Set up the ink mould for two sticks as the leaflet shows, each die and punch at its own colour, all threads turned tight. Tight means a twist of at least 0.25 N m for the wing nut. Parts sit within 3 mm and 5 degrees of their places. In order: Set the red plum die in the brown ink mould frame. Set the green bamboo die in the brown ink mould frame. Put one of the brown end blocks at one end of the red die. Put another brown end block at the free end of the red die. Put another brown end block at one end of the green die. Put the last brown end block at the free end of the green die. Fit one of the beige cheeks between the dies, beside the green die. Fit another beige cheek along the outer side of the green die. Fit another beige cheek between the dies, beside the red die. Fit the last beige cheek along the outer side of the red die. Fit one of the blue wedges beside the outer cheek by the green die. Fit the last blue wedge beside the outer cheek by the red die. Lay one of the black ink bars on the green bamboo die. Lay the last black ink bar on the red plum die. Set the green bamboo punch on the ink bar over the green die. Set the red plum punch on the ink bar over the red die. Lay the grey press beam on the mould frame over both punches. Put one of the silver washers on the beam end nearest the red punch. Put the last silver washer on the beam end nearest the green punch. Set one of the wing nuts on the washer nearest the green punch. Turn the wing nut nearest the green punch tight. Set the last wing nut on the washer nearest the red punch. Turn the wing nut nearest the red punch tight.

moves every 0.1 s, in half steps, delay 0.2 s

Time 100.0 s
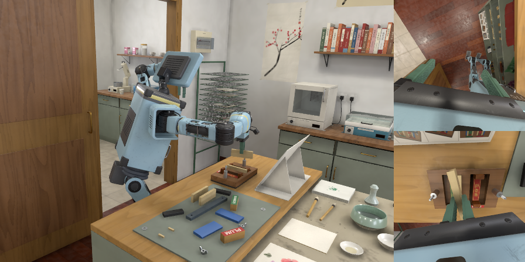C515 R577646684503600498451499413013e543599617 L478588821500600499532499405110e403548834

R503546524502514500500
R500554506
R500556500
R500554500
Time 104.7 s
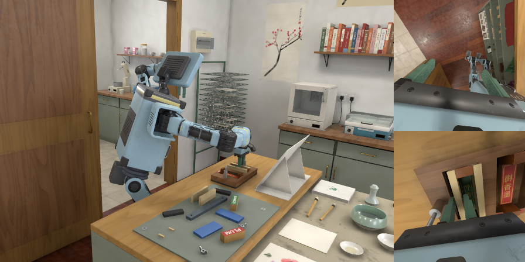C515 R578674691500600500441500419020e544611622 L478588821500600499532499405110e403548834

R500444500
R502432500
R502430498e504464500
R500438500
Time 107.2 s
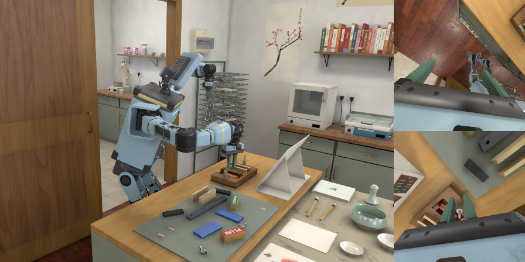C515 R552652630500600500409500460020e489602587 L530588793500600500481499402110e472548842

B501502480
B500501492
hold
hold
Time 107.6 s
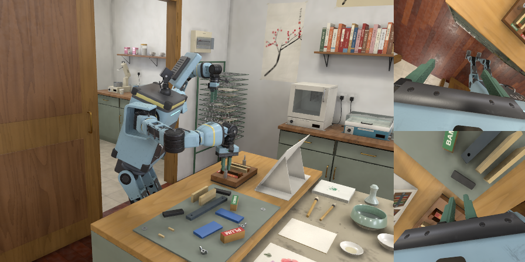C515 R546652623500600500406500466020e480602584 L536588787500600499474499404110e482548840

hold
hold
R498502496500490500500
R494506492500480500504
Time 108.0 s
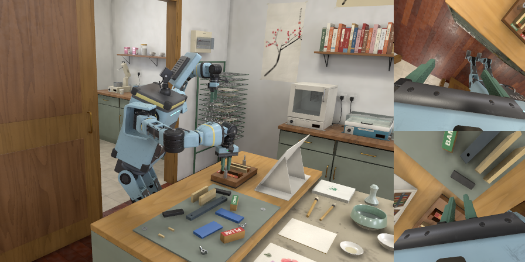C515 R546652623500600500406500466020e480602584 L536588787500600499474499403110e482548840

R485510485500464500500
R481512477500448500507
R478514473500438500500
R477518473500432500500
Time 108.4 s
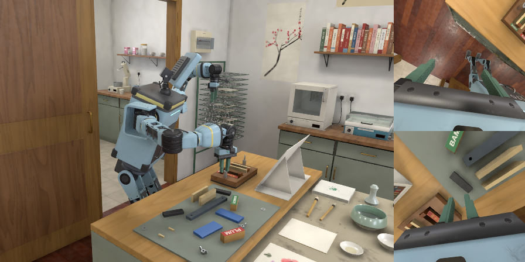C515 R543653620500600500418500442028e477603582 L536588787500600499474499404110e482548840

R476518471500432500500
R476516471500430500500e469498484
R476516471500430500500e471496486
R476518471500430500503e469500486
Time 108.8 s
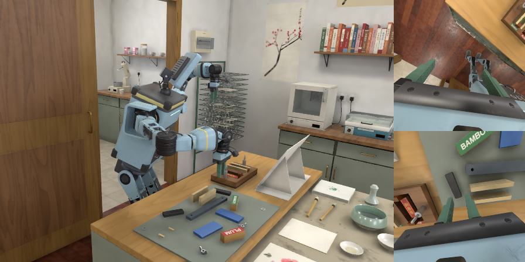C515 R538657614500600500458500409028e470604579 L536588787500600499474499404110e482548840

R476518471500432500500e471502488
R476518471500432500500
R476518471500430500500
R476518471500430500500
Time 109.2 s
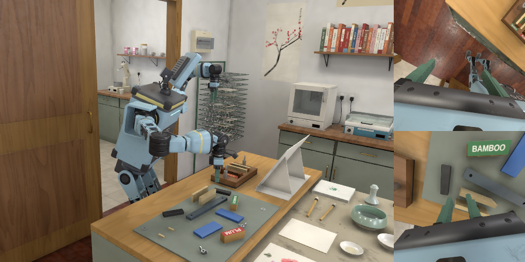C515 R533661608500600500508500400031e463604576 L536588787500600499474499404110e482548840

R476516471500430500500
R476516471500432500500
R479516475500438500500
R481516479500444500500
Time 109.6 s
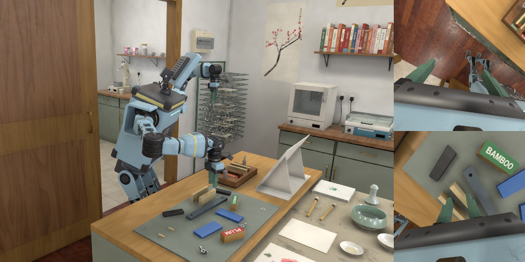C515 R528665601500600500557500418031e456605573 L536588787500600499474499404110e482548840

R487514485500460500500
R493510490500478500500e494494498
R498506496498490500500
hold
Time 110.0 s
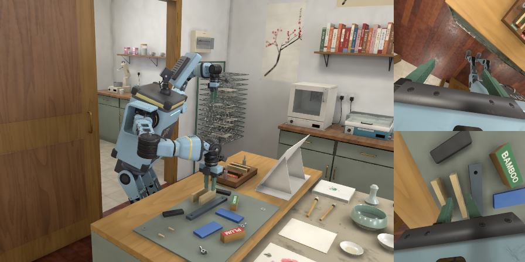C515 R524668598500600500580500440031e453605572 L536588787500600499474499404110e482548840

hold
hold
R496504496500502500500
R492510492
R490524493502502500500
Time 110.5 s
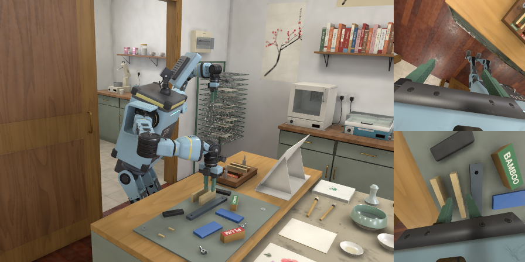C515 R524668598500600500580500441031e452605572 L536588787500600499474499404110e482548840

R494532494
R498530496
R500524500
hold
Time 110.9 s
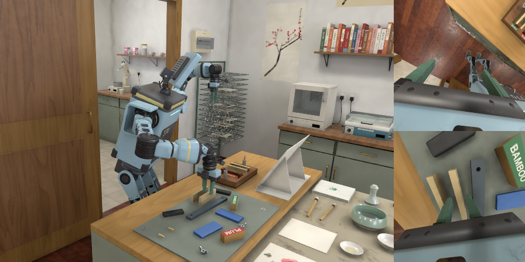C515 R523674596500600500580500440031e451606572 L536588787500600499474499404110e482548840

hold
R500500500
R500500500500500500478
hold
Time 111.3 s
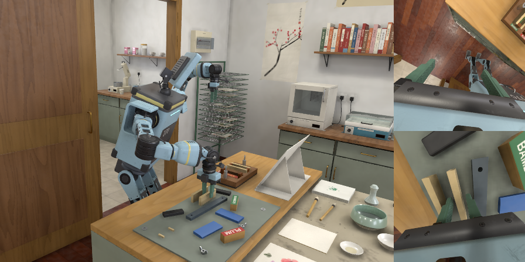C515 R523676596500600500580500440031e451607572 L536588787500600499474499404110e482548840

R500500500
hold
hold
R500500500500500500495
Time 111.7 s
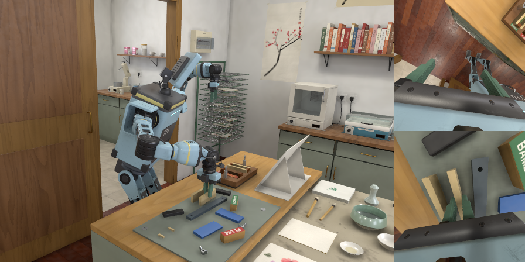C515 R523676596500600500580500440013e451607572 L536588787500600499474499404110e482548840

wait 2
R500494500
R500482500
R500464500
R500446500
R500446500
R500458500
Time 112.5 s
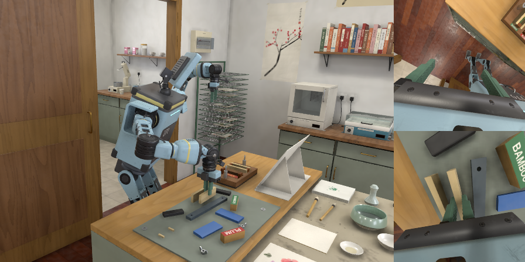C515 R523670596500600500580500440013e450605572 L536588787500600499474499404110e482548840

R500476500
R500490500
hold
hold
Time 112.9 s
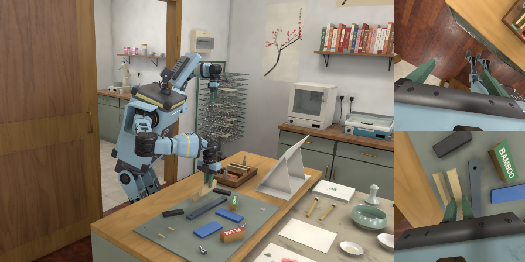C515 R523663596500600500580500440013e450603572 L536588787500600499474499404110e482548840

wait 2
R507492512500508500500
R516484527500516500500
R529472550500528500500e543492510
R540464572500542500500e561490517
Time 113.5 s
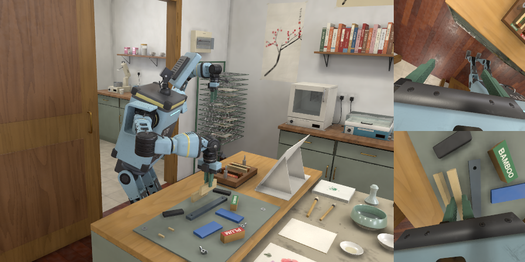C515 R524661598500600501577500436013e452603572 L536588787500600499474499404110e482548840

R547460588500552500500e573490524
R551460595502556498500
R554462599502558498500
R554462599500558498500
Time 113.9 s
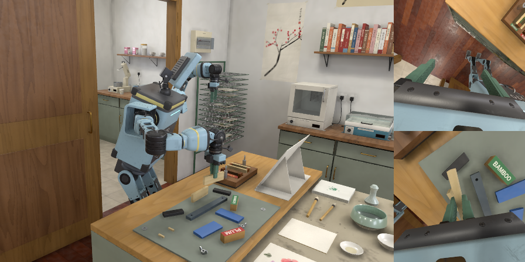C515 R533654614501600500552500415013e468601577 L536588787500600499474499404110e482548840

R554470599500558498500
R556478601502558498500e583486562
R554488601500560498500e580488570
R556496603500562498500e576494578
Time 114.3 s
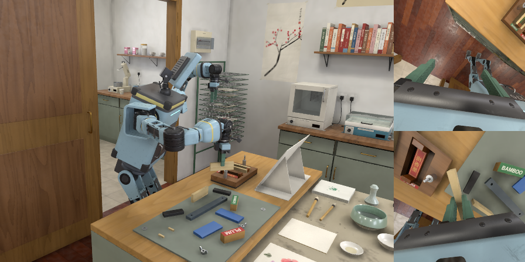C515 R545647636502600500511500401013e487599589 L536588787500600499474499404110e482548840

R556500603500562498500e573496584
R554504599500560498500
R547508588500552496500
R538516570500540496500
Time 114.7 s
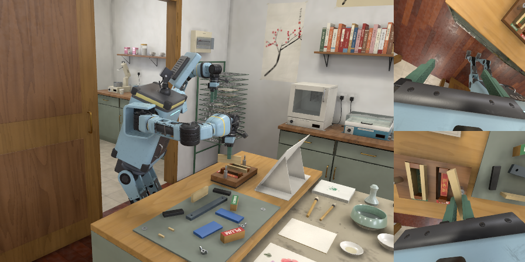C515 R557646659503600498466499406013e503598608 L536589787500600500474499404110e482548840

R522532541500526498500
R511542519500512500500
R504548506500504500500
R500546500
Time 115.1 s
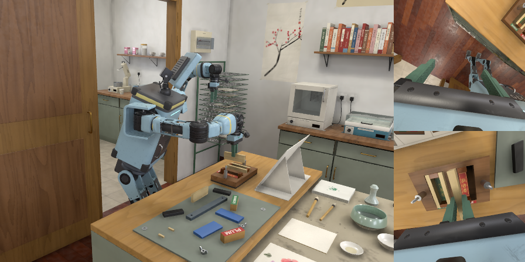C515 R564651672504600497442500418013e509602619 L536588787500600499474499404110e482548840

R498534500
R500520500e498504498
R500510500
hold
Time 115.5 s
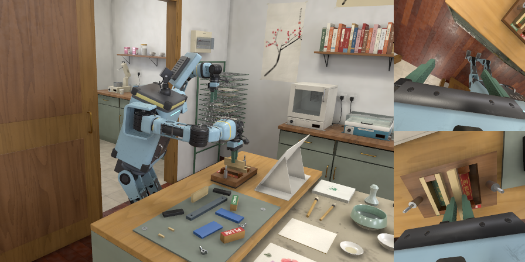C515 R564660672504600497441500419013e509605619 L536588787500600499474499404110e482548840

hold
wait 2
R500502500
R500506500
R500508500
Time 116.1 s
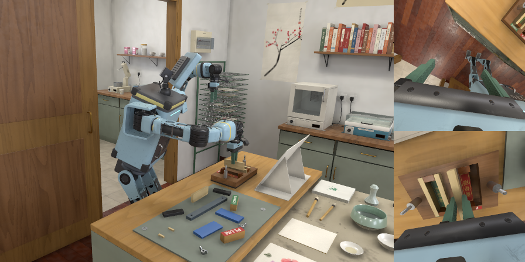C515 R564660672504600497442499419013e509605619 L536588787500600499474499404110e482548840

R500510500
R498512500
R498512500
R500510500
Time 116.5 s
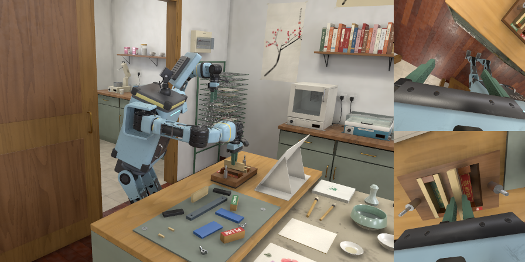C515 R564662672504600497442500419013e509607619 L536588787500600499474499404110e482548840

R500510500
R500510500
R498510498
R498510498
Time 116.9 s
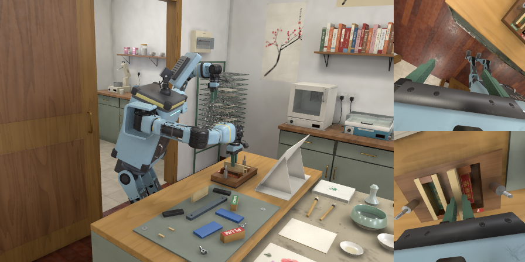C515 R564665672503600497442499419013e508608619 L536588787500600499474499404110e482548840

R500508498
R500506498
R498506500
R498506500
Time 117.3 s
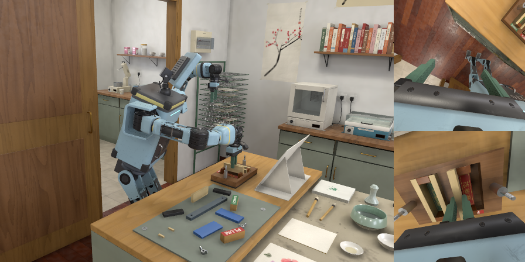C515 R564667672504600497442500419013e508609619 L536588787500600499474499404110e482548840

R498504500
R498502502
hold
R500502502502500500500
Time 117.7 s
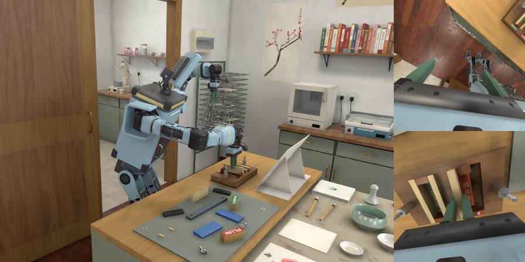C515 R564668672504600497442499419013e508610619 L536588787500600499474499404110e482548840

R500504500
R500506500502500502500
R502508500502500504500
R502508500502500504500
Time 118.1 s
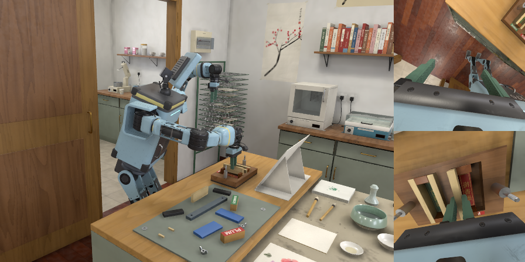C515 R564669672503600498441500419013e508610619 L536588787500600499474499404110e482548840

R502510500502500504500
R500510500
R500510500
R500510500
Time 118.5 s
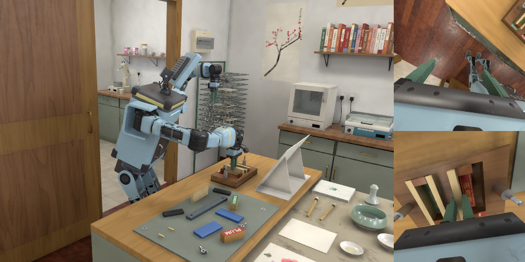C515 R564671672500600500441500419013e508612620 L536588787500600499474499404110e482548840

R500510500
R500510500
hold
R500504500
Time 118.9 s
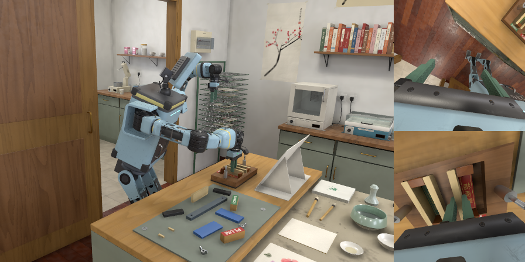C515 R564673672500600500441500419013e508613620 L536588787500600499474499404110e482548840

hold
hold
hold
R500500500500500500510
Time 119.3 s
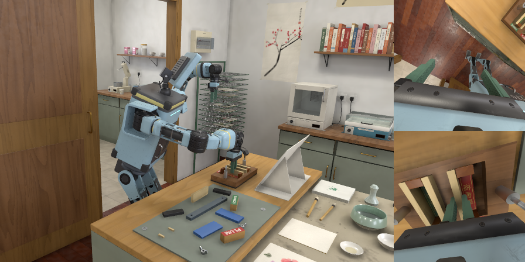C515 R564674672501600499441500419013e508613620 L536588787500600499474499404110e482548840

R500500500500500500507
hold
hold
hold
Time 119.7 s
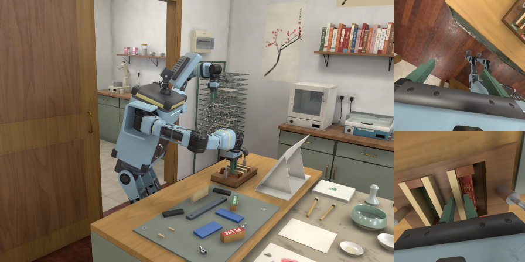C515 R564674672501600499441500419020e508613620 L536588787500600499474499404110e482548840

R500498500
R500492500
R500476500
R500458498e502474494
R500434496500498500500e502460492
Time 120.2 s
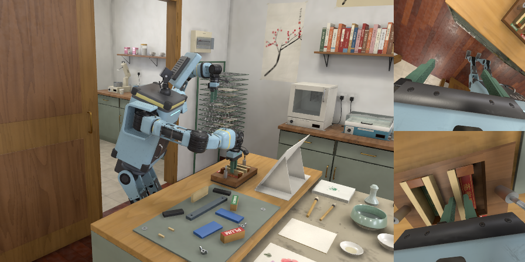C515 R564672672500600500441500419020e508612620 L536588787500600499474499404110e482548840

R493422488500494500503e497458482
R478430471500480500500
R461450446500466500504
R446470423500452500500
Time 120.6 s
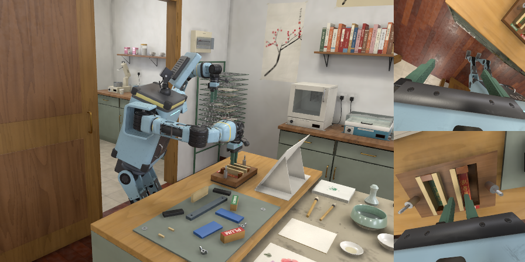C515 R562657669501600500447500415023e507604615 L536589787500600499474499404110e482548840

R435492409500442502503
R429500404500438502500e427496410
R429502402500438502500e419494414
R431508404500438502500e414498423
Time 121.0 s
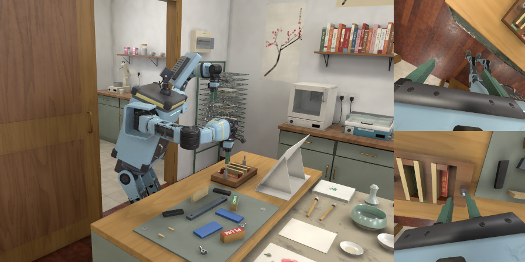C515 R548653650501600500486500401030e494602596 L536588787500600499474499404110e482548840

R431518406500438500500
R431528406500440500500
R433532406498440502500
R433536408498440502500
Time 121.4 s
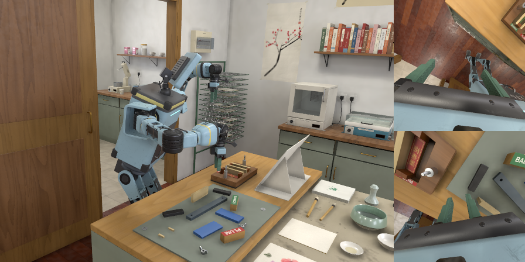C515 R533657629501600501532500405030e473603580 L536588787500600499474499404110e482548840

R435538411500442500500
R439536417500446500500
R450532431500454500500
R465524454500468500500
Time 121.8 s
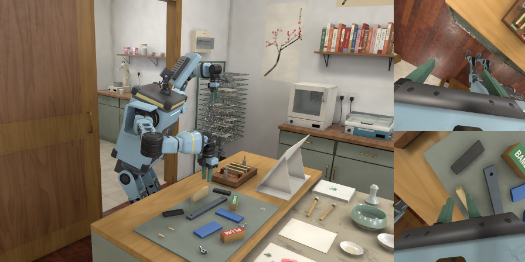C515 R518665610501600500569500427030e451604572 L536588787500600499474499404110e482548840

R483516475498482502500
R493508490
hold
hold
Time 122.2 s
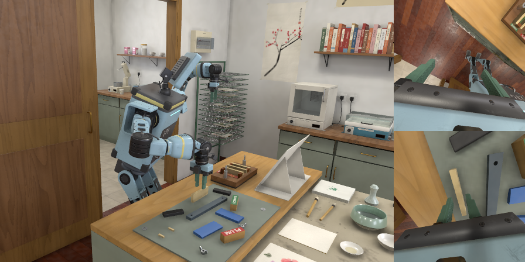C515 R513668603500600500580500440030e444604571 L536588787500600499474499404110e482548840

R500504500
R502510502e502496500
R500522502e502498500
R502530500
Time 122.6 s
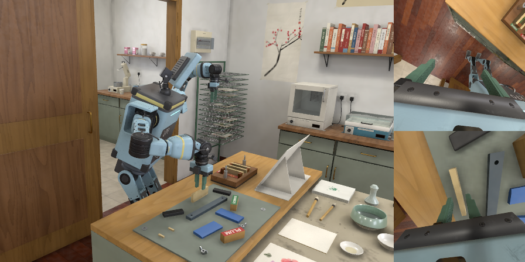C515 R513670603499600500580500439030e445604571 L536588787500600499474499404110e482548840

R500532500
R500522500
R498512500
R500504500
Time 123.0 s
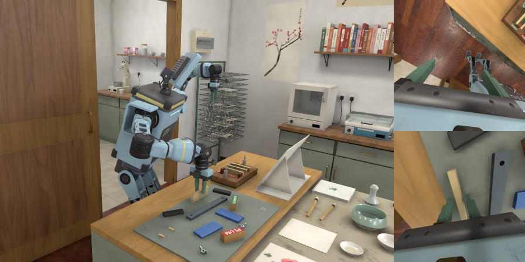C515 R513676603500600500580500439030e446606571 L536588787500600499474499404110e482548840

hold
R500500500502500498479
hold
R500500500500500500500
hold
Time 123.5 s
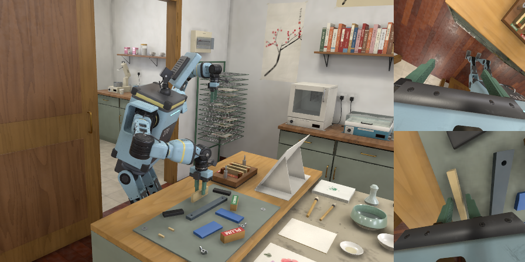C515 R513676603500600500580500439020e445606571 L536588787500600499474499404110e482548840

hold
R500500500500500500495
R500498500
R500488500
R500474500
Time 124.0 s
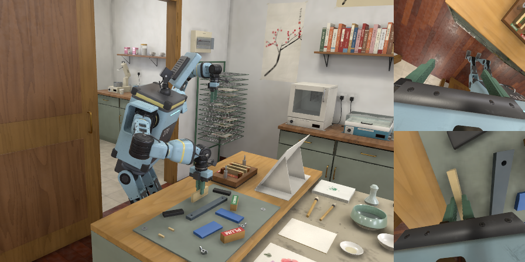C515 R513676603500600500580500439013e445606571 L536588787500600499474499404110e482548840

R500456500
R500444500
R500452500
R500468500
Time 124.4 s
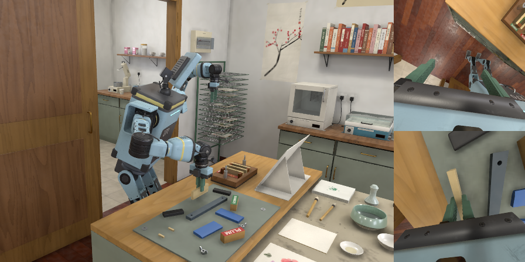C515 R513669603500600500580500439013e444603571 L536588787500600499474499404110e482548840

R500484500
hold
R500500500
hold
